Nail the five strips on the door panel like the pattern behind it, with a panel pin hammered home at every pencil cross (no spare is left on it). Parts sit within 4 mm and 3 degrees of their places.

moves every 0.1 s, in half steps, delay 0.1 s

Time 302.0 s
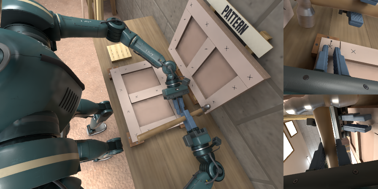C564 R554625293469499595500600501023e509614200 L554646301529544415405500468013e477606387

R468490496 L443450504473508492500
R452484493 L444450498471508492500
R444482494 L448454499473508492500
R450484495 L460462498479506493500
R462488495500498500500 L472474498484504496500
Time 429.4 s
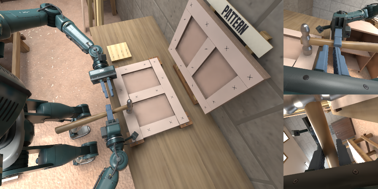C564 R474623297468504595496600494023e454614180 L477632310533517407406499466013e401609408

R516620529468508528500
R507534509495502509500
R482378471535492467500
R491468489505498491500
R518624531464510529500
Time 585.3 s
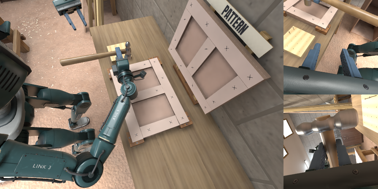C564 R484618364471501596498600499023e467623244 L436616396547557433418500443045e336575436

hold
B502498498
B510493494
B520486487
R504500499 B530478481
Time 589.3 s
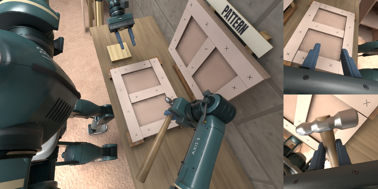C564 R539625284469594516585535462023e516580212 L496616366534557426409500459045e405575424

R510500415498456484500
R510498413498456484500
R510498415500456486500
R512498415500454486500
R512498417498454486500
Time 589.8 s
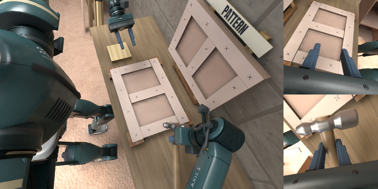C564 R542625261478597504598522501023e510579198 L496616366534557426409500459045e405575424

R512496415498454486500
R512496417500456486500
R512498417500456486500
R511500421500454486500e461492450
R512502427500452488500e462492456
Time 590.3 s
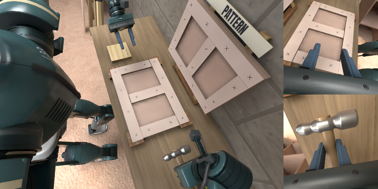C564 R546626236492600497588508546023e500578184 L496616366534558426409500459045e405575424

R511504439501454490500
R508508447501454492500
R506510454501454494500
R506512460503452496500
R504514468502452498500
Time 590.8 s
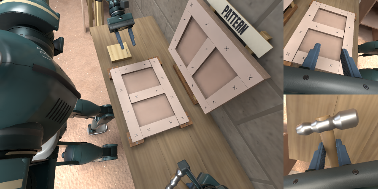C564 R548629224499600497563503578023e492579176 L496616366534558426409500459045e405575424

R504516472502454498500
R503518476502454498500
R503520476502452500500
R505518477500452500500
R503518476500454500500
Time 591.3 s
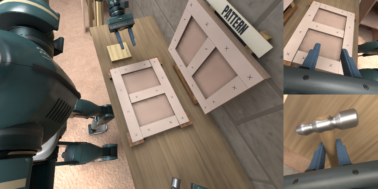C564 R549635217501600499523501597023e488580173 L496616366534558426409500459045e405575424

R503518478502454500500
R503522478502454500500
R503542480502460500500
R500564484502468500500
R499572492500482500500e502512502
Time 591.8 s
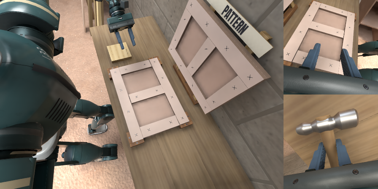C564 R550646212501600501484499599023e486583172 L496616366534558426409500459045e405575424

R501562496
R500546502500500500500
R500528502
R500512500
hold
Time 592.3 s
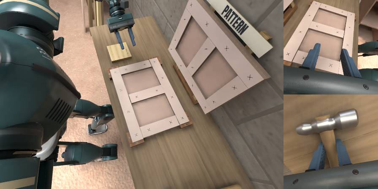C564 R550657211501600500482500598023e487586173 L496616366534558426409500459045e405575424

hold
R498502500500500500522
hold
hold
hold
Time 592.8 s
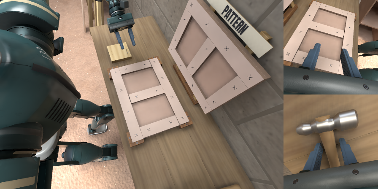C564 R550657211501600501482500598045e487586173 L496616366534558426409500459045e405575424

hold
hold
R500486500
R502462500
R498436502
R491412505
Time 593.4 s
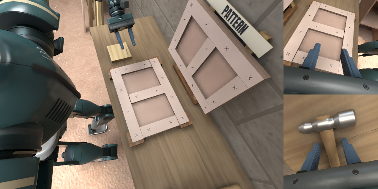C564 R550652211501600501482500598045e486584172 L496616366534558426409500459045e405575424

R474404514
R456410528
R440420536
R436428539
R442438536
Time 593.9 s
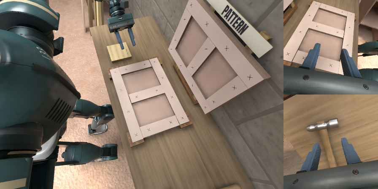C564 R539629218501600501482500598045e481578168 L496616366534557426409500459045e405575424

R456454528
R471474516
R487488508
R498498502
hold
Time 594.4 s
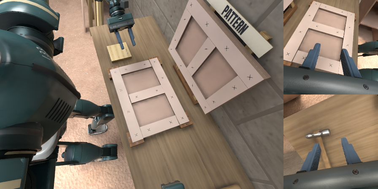C564 R530620223501600500482500598045e480577168 L496616366534558426409500459045e405575424

hold
hold
hold
R500504502
hold
hold
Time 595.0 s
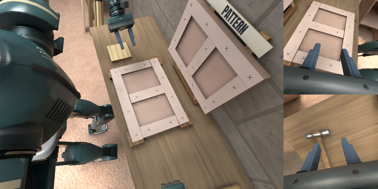C564 R530620223500600501481500598045e480577168 L496616366534558426409500459045e405575424

hold
hold
hold
hold
hold
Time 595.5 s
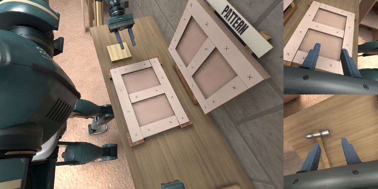C564 R530620223500600501481500598045e480577168 L496616366534558426409500459045e405575424

hold
hold
hold
hold
hold
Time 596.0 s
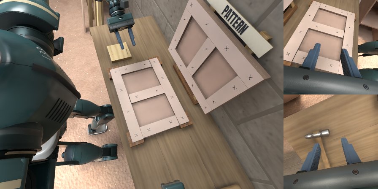C564 R530620223500600501481500598045e480577168 L496616366534558426409500459045e405575424

done
